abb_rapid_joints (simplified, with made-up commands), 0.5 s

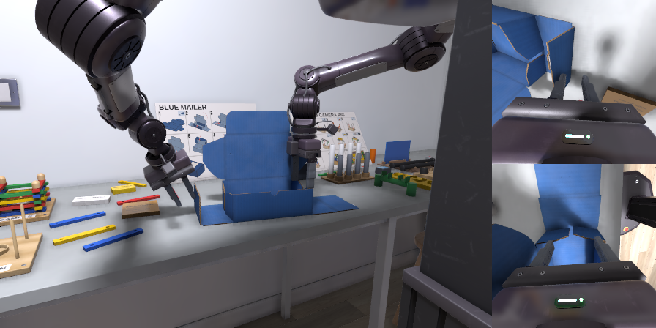R joints 53 17 -85 75 -73 -31 52, 418 -42 82, -1 0 -100, -100 0 1, 80. L joints 3 42 -17 78 -55 -16 73, 448 288 53, 28 -40 -87, 4 91 -41, 31. Torso joints 930. Base. Camera -315 375 302, 93 -31 -21, -32 -95 1
T_ROB_R: MoveAbsJ [53.1,17.5,-85.0,75.2,-73.2,-31.3,51.7], v10, fine, tool0;
T_ROB_R: g_MoveTo 80.1;
T_ROB_L: MoveAbsJ [2.6,42.4,-16.8,78.2,-54.9,-15.8,72.5], v10, fine, tool0;
T_ROB_L: g_MoveTo 30.8;
Set_torso [930.4];
Set_base [0.0,0.0,0.0];

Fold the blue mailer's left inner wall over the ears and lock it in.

T_ROB_R: MoveAbsJ [52.6,16.6,-85.4,71.5,-71.9,-29.6,49.0], v30, fine, tool0;
T_ROB_R: g_MoveTo 81.8;
T_ROB_L: MoveAbsJ [3.8,40.3,-16.4,72.9,-56.7,-8.8,70.4], v50, fine, tool0;
T_ROB_L: g_MoveTo 31.1;
Set_torso [929.2];
